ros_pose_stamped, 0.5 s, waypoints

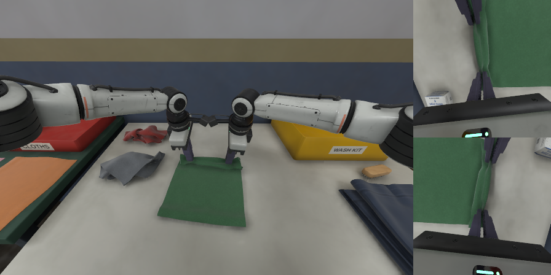R 592 -85 35, 21 7 -98, 97 -10 20, 7. L 608 66 34, 18 -10 -98, -98 10 -19, 6. Base. Head 0 36. Camera 158 0 448, 81 0 -58, 0 -100 0
right_pose: {position: {x: 0.5915, y: -0.0852, z: 0.0346}, orientation: {x: 0.734, y: 0.670, z: 0.101, w: 0.045}}
right_gripper: {position: 0.0071}
left_pose: {position: {x: 0.6081, y: 0.0661, z: 0.0335}, orientation: {x: -0.663, y: 0.741, z: -0.100, w: 0.035}}
left_gripper: {position: 0.0060}
base: {forward: 0.0000, left: 0.0000, turn_left: 0.000}
head: {pan: 0.001, tilt: 0.621}

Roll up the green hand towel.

right_pose: {position: {x: 0.5877, y: -0.0849, z: 0.0421}, orientation: {x: 0.728, y: 0.668, z: 0.132, w: 0.081}}
right_gripper: {position: 0.0079}
left_pose: {position: {x: 0.6041, y: 0.0662, z: 0.0406}, orientation: {x: -0.658, y: 0.737, z: -0.141, w: 0.066}}
left_gripper: {position: 0.0000}
base: {forward: 0.0001, left: 0.0000, turn_left: 0.000}
head: {pan: 0.000, tilt: 0.621}
